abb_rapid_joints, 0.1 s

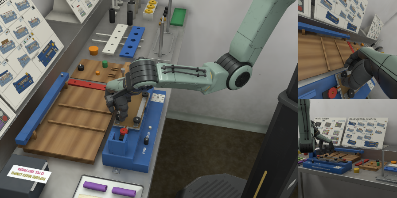R joints -79 14 98 -39 -107 75, 290 455 109, 0 0 -100, 99 -16 0, 34, tips 20 29 148, 31 83 150, 8 83 149, -14 48 79. Torso joints 798. Base. Camera -379 912 855, 57 -50 -65, -63 -77 4
MoveAbsJ [-79.4,13.7,98.2,-38.9,-106.7,75.3], vmax, fine, tool0;
g_MoveTo 34.4;
Set_thumb [19.5,29.5,148.4];
Set_index [30.9,82.9,149.9];
Set_middle [8.1,83.2,149.5];
Set_ring [-13.8,48.3,79.2];
Set_torso [798.3];
Set_base [0.0,0.0,0.0];

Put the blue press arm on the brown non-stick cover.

MoveAbsJ [-79.3,13.6,101.0,-39.5,-108.7,73.3], vmax, fine, tool0;
g_MoveTo 34.6;
Set_thumb [19.6,29.3,148.4];
Set_index [30.9,83.0,149.8];
Set_middle [8.1,83.3,149.5];
Set_ring [-13.8,48.5,79.0];
